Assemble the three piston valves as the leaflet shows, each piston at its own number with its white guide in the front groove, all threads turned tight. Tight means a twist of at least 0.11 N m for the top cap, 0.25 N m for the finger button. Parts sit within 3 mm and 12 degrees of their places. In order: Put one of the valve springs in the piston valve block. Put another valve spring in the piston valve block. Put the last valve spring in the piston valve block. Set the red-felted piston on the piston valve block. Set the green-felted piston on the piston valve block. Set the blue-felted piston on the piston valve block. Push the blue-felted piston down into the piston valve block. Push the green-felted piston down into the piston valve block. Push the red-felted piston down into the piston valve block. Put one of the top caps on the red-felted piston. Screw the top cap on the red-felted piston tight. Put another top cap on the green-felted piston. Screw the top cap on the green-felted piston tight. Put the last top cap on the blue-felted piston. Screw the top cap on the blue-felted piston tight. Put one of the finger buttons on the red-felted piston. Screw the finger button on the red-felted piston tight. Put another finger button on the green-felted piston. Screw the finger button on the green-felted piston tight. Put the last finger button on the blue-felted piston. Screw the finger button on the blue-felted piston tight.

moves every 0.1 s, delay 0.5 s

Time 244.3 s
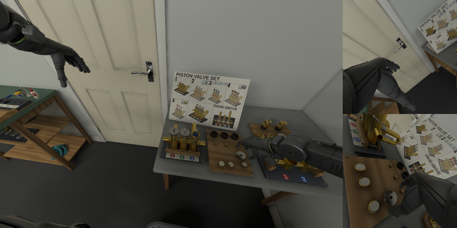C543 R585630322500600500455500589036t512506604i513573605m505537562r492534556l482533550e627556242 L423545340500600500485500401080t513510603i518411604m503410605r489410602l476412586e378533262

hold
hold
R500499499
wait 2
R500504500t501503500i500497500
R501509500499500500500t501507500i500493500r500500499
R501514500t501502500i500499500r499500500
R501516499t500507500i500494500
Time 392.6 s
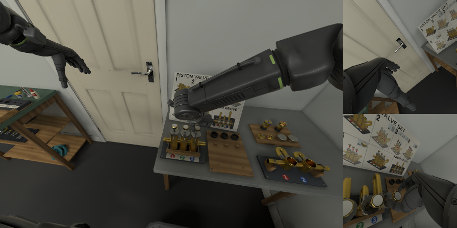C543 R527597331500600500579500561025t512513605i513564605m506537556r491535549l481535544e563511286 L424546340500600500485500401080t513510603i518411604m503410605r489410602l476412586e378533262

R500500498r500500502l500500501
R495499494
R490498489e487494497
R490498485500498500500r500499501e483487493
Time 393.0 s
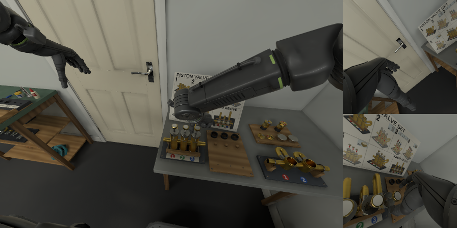C543 R527597331500600500579500561035t513507604i513572605m506537562r491535553l482533549e563511286 L424546340500600500485500401080t513510603i518411604m503410605r489410602l476412586e378533262

R494499482500496500500e487486491
R496499482500495500500
R496499482499494500500
R493499486499494500500i500496500
R490499490500494500500i500494500
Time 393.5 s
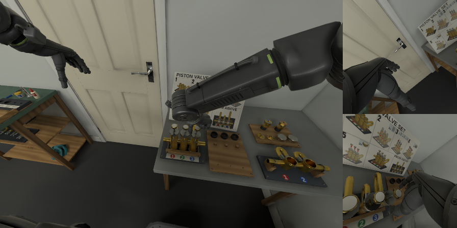C543 R524597328500600500579500561035t513507604i513572605m506537562r492534555l482533550e560509285 L423546340500600500485500401080t513510603i518411604m503410605r489410602l476412586e378533262

R487500497500494500500
R487500502500494500500i501494501
R490500507500493500500i502494501
R494500512500493501500
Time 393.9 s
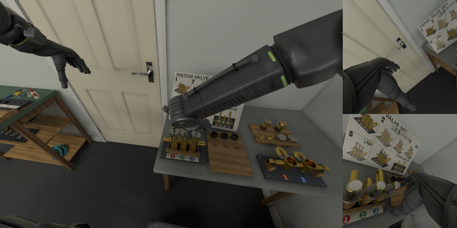C543 R522597323500600500575500566037t513507604i512576605m506537562r492534555l482533550e558506283 L424546340500600500485500401080t513510603i518411604m503410605r489410602l476412586e378533262

R500500514500493501500i503501500
R507500512500493501500i501503500e513506503
R512499508500493500500i501505500e517505502
R515499503500494500500i500507500
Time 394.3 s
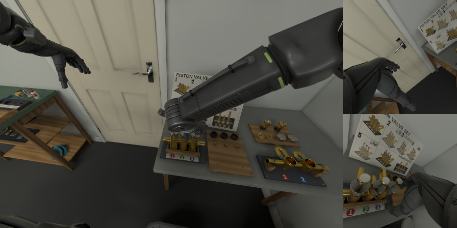C543 R518597323501600500571499571033t513507604i511568605m506537562r492534555l482533550e556506284 L423546340500600500485500401080t513510603i518411604m503410605r489410602l476412586e378533263

R517499499501494500500i499509500
R517500494501495500500i498510500
R515500488500494500500i498507500
R511499484500494500500i497502500
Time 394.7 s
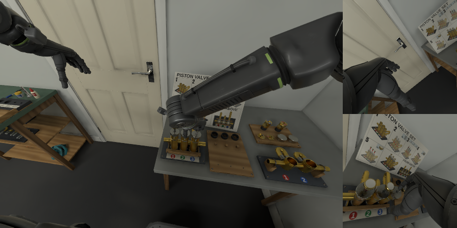C543 R519597327500600500564500576031t513507604i515565605m506537562r492534555l482533550e560508284 L424546340500600500485500401080t513510603i518411604m503410605r489410602l476412586e378533262

R504499484500494500500i497499500
R498499485500494500500i497497500
R493500489500494500500i498497500
R490500492500494500500i500496500
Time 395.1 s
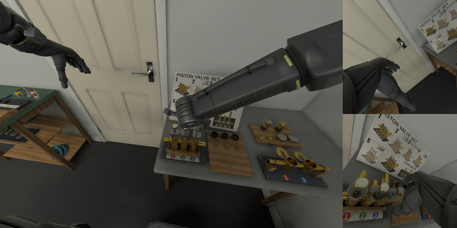C543 R524597326500600500559500581037t513507604i515576605m506537562r492534555l482533550e566507283 L424546339500600500485500401080t513510603i518411604m503410605r489410602l476412586e378533262

R489500497500494500500i501494500
R488499501500494500500i502492500e497505505
R489499507500493500500i503493500
R490500513500492500500
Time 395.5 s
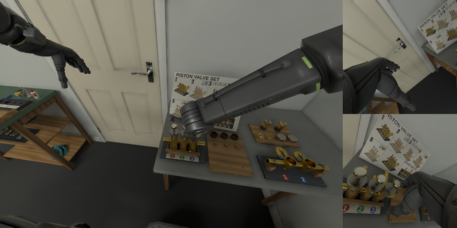C543 R524597322500600500553500585037t513507604i510577605m506537562r492534555l482533550e568506281 L423546340500600500485500401080t513510603i518411604m503410605r489410602l476412586e378533262

R497500515500493500500e509508504
R505501513500493500500i502505501e515510504
R513500508500494501500i501506501e522511502
R517500504500494501500i500507501e524510500
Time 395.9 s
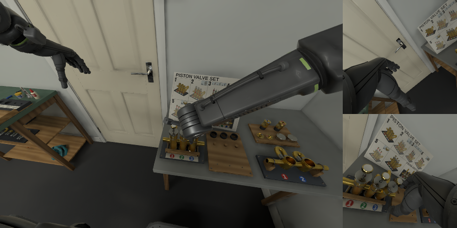C543 R520597322500600500548500588033t513507604i511567605m506537562r492534555l482533550e566507283 L423546340500600500485500401080t513510603i518411604m503410605r489410602l476412586e377533263

R518499499500494500500i499508500e523507497
R518500495500494500500e521503494
R515500489500494500500i497502499
R510500486500495500500i498499500
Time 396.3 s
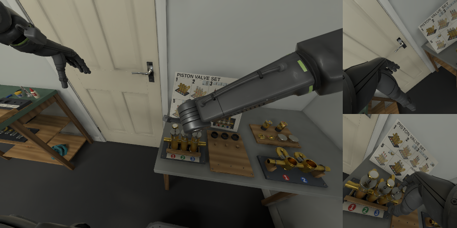C543 R521597325500600500540500592032t513507604i515566605m506537562r492534555l482533550e571509283 L424546340500600500485500401080t513510603i518411604m503410605r489410602l476412586e379533262

R503499484500494500500i498497500
R498499485500494500500i498496500
R494499489500494500500i499495500
R491500492500494500500i501494500
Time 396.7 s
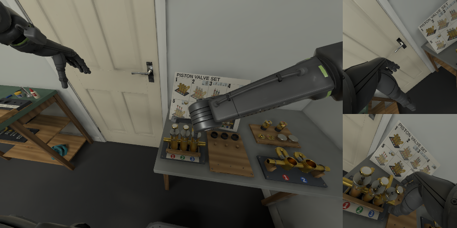C543 R526597325500600500533500594037t513507604i514576605m506537562r492534555l482533550e578511281 L424546340500600500485500401080t513510603i518411604m503410605r489410602l476412586e378533262

R488499497500494500500
R487499501500493500500i503494501
R487500508500493500500
R492500512500493500500
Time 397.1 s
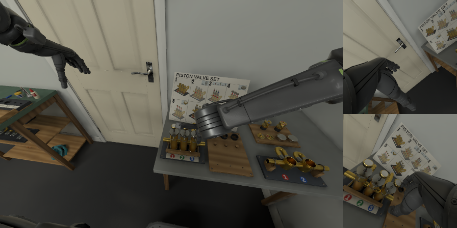C543 R526597321500600500527500596037t513507604i510576605m506537562r492534555l482533550e580510280 L423546340500600500485500401080t513510603i518411604m503410605r489410602l476412586e378533262

R500500513500493500500i501504500
R508500512500493501500i501506500
R513500509501494501500i500507500
R516500506501494500500i499509500
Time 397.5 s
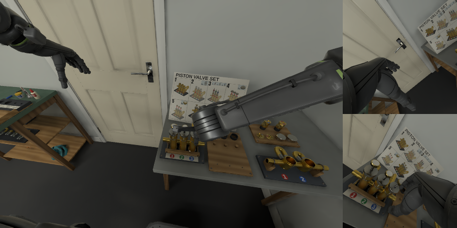C543 R523597321500600500520500598032t513507604i512566605m506537562r492534555l482533550e578511282 L423546340500600500485500401080t513510603i518411604m503410605r489410602l476412586e378533263

R518500501500495500500i498510500
R519500496500495500500
R515500490500495500500i498501500e521507492
R510499487500494500500i497498500e520509493
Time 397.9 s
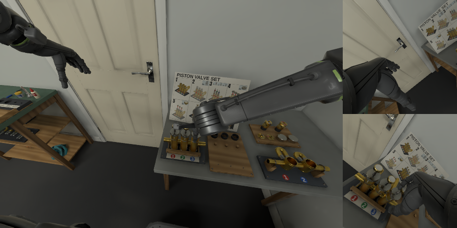C543 R523597325500600500512500599032t513507604i516566605m506537562r492534555l482533550e582512281 L424546340500600500485500401080t513510603i518411604m503410605r489410602l476412586e378533262

R503499485500494500500i497497500
R499499486500494500500i498495500
R494500488500494500500i500494500
R490500492500494500500i502494500
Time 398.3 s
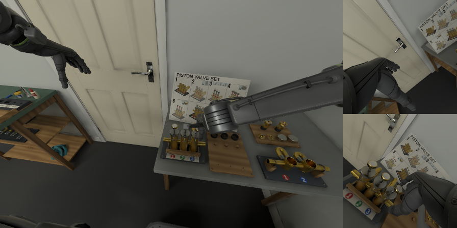C543 R528597324500600500506500600037t513507604i514577605m506537562r492534555l482533550e588513278 L424546340500600500485500401080t513510603i518411604m503410605r489410602l476412586e378533262

R487500497500493500500i502494500
R485500501500493500500i503495500
R488500503
R494500503500497500500i502503501
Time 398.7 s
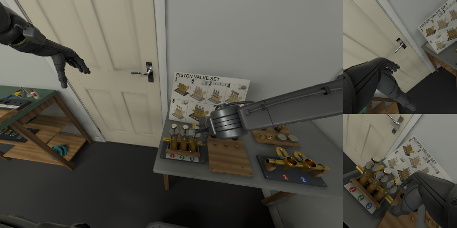C543 R529597320500600500499500600037t513507604i510576605m506537562r492534555l482533550e592515277 L423546340500600500485500401080t513510603i518411604m503410605r489410602l476412586e378533262

Ri501504501
Ri500505501
Ri500505500
Ri499506500
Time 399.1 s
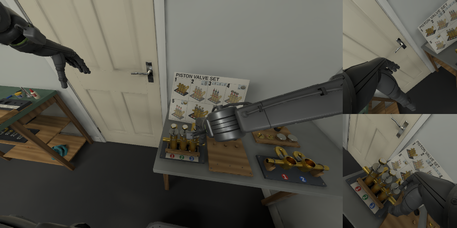C543 R525597320500600500492500600032t513507604i513566605m506537562r492534555l482533550e590515278 L423546340500600500485500401080t513510603i518411604m503410605r489410602l476412586e378533262

R501500502500499500500i499506500
R500500506500497500500i498507499
R502500511500496500500
R505500514500495500500i498509499
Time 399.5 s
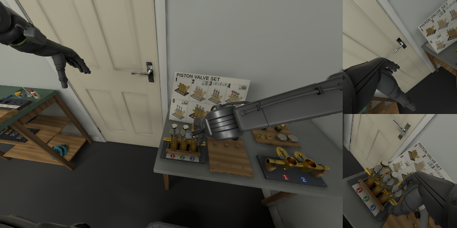C543 R524597321500600500491500600033t513507604i514568606m506537562r492534555l482533550e590515279 L423546340500600500485500401080t513510603i518411604m503410605r489410602l476412586e378533262

R510500513500495500500i498510499
R515499510500495500500i497510499
R517499504500494500500e519509492
R516499498501494500500i499499500e522512491
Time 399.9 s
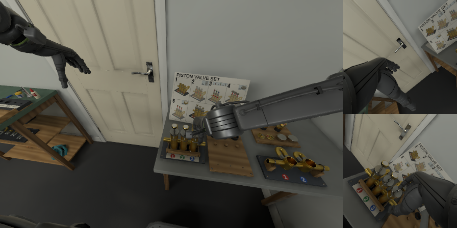C543 R524597322500600500488500599032t513507604i514567605m506537562r492534555l482533550e590516279 L423546340500600500485500401080t513510603i518411604m503410605r489410602l476412586e378533263

R514499493501494500500i501495501e521512490
R511500489500494500500i501494501
R506500487500494500500
R501500486500494500500i501494501
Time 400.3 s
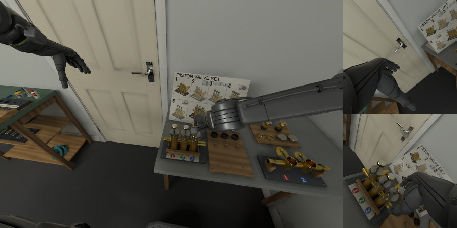C543 R528597326500600500481500598038t513507604i512578604m506537562r492534555l482533550e594517276 L424546340500600500485500401080t513510603i518411604m503410605r489410602l476412586e378533262

R496499486500494500500i502492501
R492499488500494500500i503491501
R488499493500493500500i504492500
R485500499500492500500i504495500
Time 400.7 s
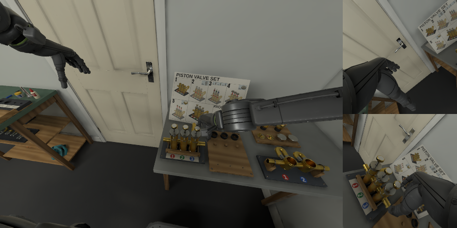C543 R531597323500600500474500597038t513507604i511577605m506537562r492534555l482533550e600520273 L423546340500600500485500401080t513510603i518411604m503410605r489410602l476412586e378533262

R487500506500493500500i501500500
R492500510499493501500i500503500
R498500513500494501500i499506500
R504499514500494501500i499508500
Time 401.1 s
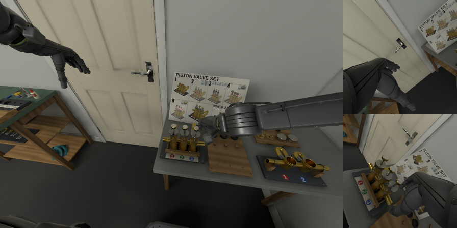C543 R529597320500600501468499595033t513507604i513568605m506537562r492534555l482533550e600520273 L423546340500600500485500401080t513510603i518411604m503410605r489410602l476412586e377533262

R509500514501494500500i498509500e506507499
R514500512500495500500i498509500e512510496
R518500507500495500500i496506500e516514493
R519500500500495500500e518512489
